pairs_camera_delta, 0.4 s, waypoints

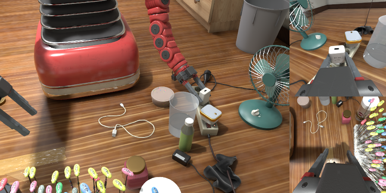R -312 65 640, 43 65 63, 7 67 -74, 62. L 243 4 987, 57 80 -17, -75 43 -50, 43. Camera 713, 0 -76 -65

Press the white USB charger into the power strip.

R: position x=+0 y=+0 z=+0 rotation rx=+0.0 ry=+0.0 rz=+0.1 | L: position x=+0 y=+4 z=+3 rotation rx=+0.5 ry=-0.7 rz=+0.1 grip=-10
